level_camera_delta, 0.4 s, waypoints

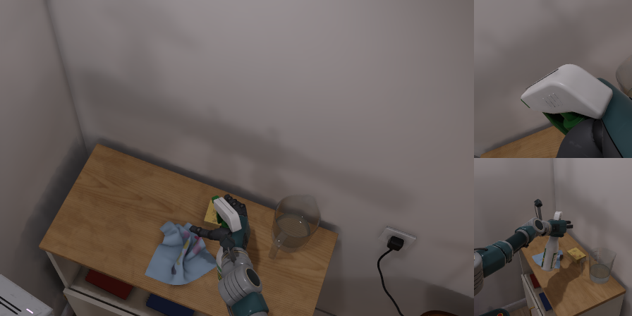R 50 1345 574, -66 47 59, 70 9 71, 96, tips 16 -8 123, 23 106 124, 6 107 125, -10 38 71, -20 36 71. Camera 1598, 7 88 48, 100 -8 0

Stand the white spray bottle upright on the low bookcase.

R397486523510489505499t500501500i500500500m500500500r500503482l497505478
